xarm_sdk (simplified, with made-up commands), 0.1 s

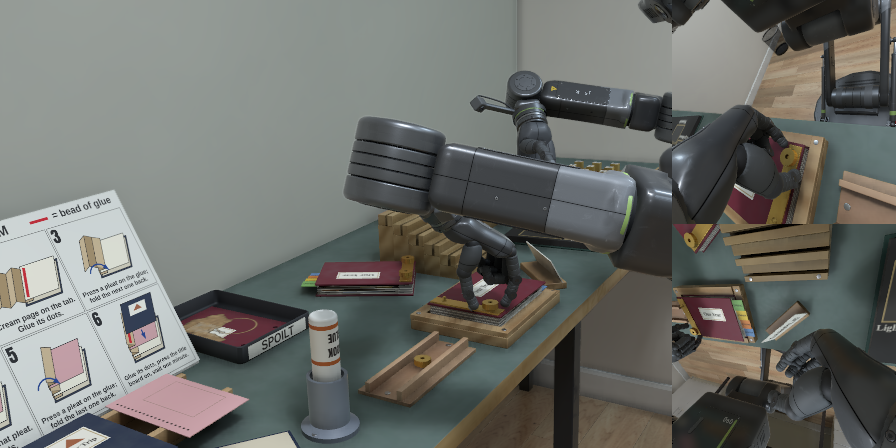R 417 -278 181, -69 71 -12, 17 0 -99, 26, tips 16 26 125, 21 67 126, 4 67 125, -12 68 121, -27 69 110. L 379 54 59, 1 0 -100, 75 66 1, 19, tips 15 -23 124, 15 -70 125, 6 -43 73, -10 -41 64, -22 -40 58. Base. Camera -93 1082 495, 57 -78 -26, -82 -57 -6
right.set_servo_cartesian([417.3, -278.2, 181.1, -97.0, -6.9, 44.9])
right.set_gripper_position(231)
right.move_thumb(15.6, 26.0, 124.6)
right.move_index(21.0, 67.3, 125.6)
right.move_middle(3.9, 67.0, 125.1)
right.move_ring(-12.3, 67.7, 121.4)
right.move_little(-27.3, 69.4, 109.5)
left.set_servo_cartesian([379.5, 53.6, 58.9, 179.7, 0.1, 131.1])
left.set_gripper_position(170)
left.move_thumb(15.1, -22.6, 124.4)
left.move_index(15.4, -70.5, 125.0)
left.move_middle(6.2, -43.2, 73.1)
left.move_ring(-9.8, -41.0, 64.4)
left.move_little(-21.8, -39.6, 58.1)
base.move(0.0, 0.0, 0.0)

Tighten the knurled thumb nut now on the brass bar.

right.set_servo_cartesian([417.1, -278.6, 181.3, -97.1, -6.9, 44.9])
right.move_index(21.0, 67.5, 125.2)
right.move_middle(3.9, 67.1, 125.1)
right.move_ring(-12.3, 67.4, 121.3)
right.move_little(-27.2, 69.5, 109.5)
left.set_servo_cartesian([378.9, 53.0, 59.0, 179.7, 0.2, 157.1])
left.set_gripper_position(169)
left.move_thumb(14.9, -22.7, 124.3)
left.move_index(15.3, -69.8, 124.9)
left.move_middle(6.3, -43.4, 74.5)
left.move_ring(-9.9, -41.0, 65.5)
left.move_little(-21.5, -39.6, 58.8)
